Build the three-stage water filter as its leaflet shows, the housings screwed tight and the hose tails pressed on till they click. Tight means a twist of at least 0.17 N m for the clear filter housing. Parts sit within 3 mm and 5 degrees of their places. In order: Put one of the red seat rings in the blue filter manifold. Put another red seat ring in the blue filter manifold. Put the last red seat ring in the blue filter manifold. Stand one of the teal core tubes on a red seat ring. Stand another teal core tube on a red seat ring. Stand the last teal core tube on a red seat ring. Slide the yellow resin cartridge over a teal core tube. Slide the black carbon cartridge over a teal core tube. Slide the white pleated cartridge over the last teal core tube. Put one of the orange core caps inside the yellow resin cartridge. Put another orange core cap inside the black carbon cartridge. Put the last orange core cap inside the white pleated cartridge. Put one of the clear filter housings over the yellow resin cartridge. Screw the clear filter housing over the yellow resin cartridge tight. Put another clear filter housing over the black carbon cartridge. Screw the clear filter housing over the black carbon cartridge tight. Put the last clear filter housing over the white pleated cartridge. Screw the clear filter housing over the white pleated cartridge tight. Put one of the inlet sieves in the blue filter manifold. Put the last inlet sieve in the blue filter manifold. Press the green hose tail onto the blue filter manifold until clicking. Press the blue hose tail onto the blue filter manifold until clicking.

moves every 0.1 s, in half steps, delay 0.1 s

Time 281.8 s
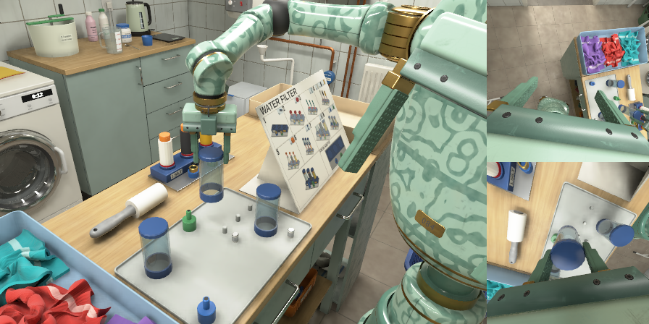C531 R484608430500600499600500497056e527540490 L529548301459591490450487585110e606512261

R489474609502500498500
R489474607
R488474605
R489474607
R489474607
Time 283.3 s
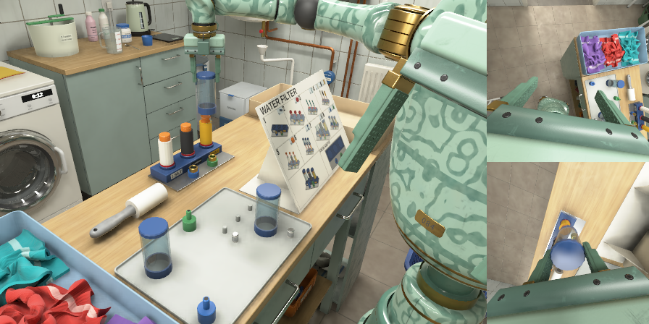C531 R475589516500600499600500499056e546540506 L529548301459591490450487585110e606512261

R495520530
R496518508
hold
hold
hold
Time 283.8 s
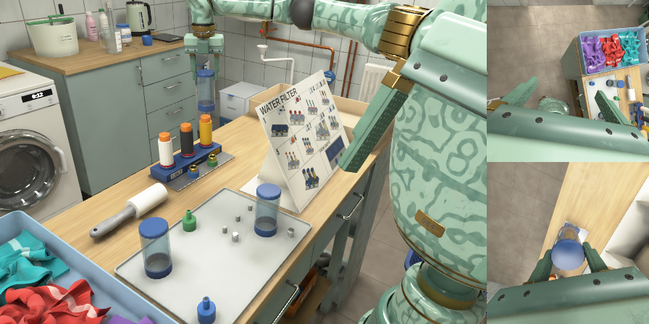C531 R474592520500600500600500499056e545540505 L529548301459591490450487585110e606512261

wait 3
R502498500
R502498498
R499500484
R499502468502500500500
R498506458
R498510456
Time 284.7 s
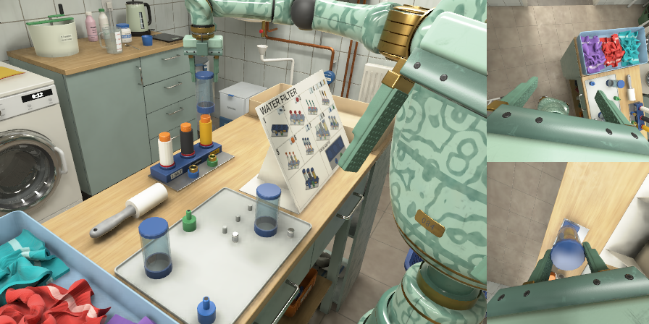C531 R473593515500600501600500499056e545540506 L529548301459591490450487585110e606512261

R499520470
R499534486
R502554498
R502568500
R502576500
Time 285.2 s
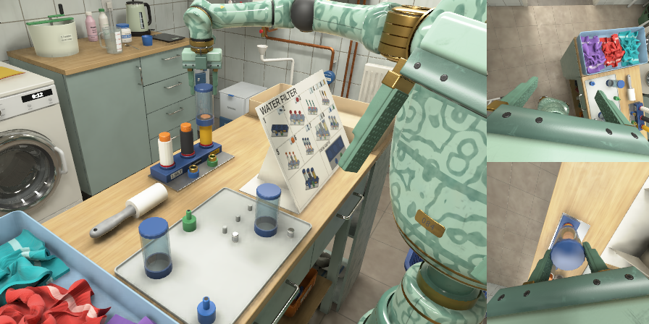C531 R473604511500600501600500499056e545542506 L529548301459591490450487585110e606512261

R500574500
R500562502
R502546500
R502530500
R502516500
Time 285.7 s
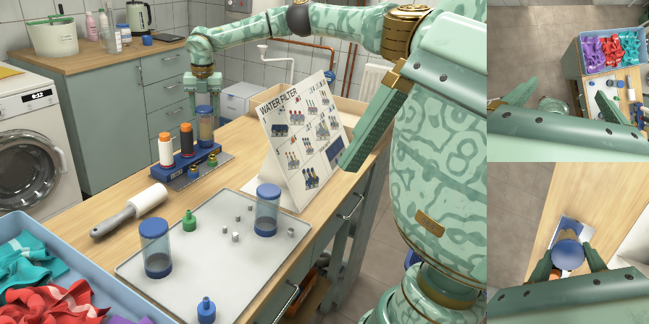C531 R473620511500600501600500498057e542544504 L529548301459591490450487585110e606512261

R498506498
hold
hold
hold
R498506498500544500500
R498506498500588502500
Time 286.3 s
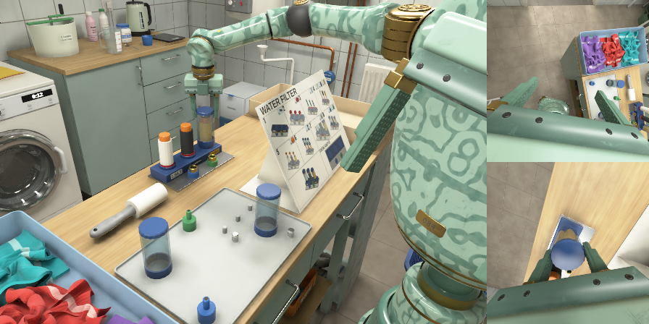C531 R473620511500600501600500496056e542544504 L530548301459591490450487585110e606512261

R498506498502610502500
R498506498502612502500
R500504500502612502500
R500504500502610502500
R500504500504612502500
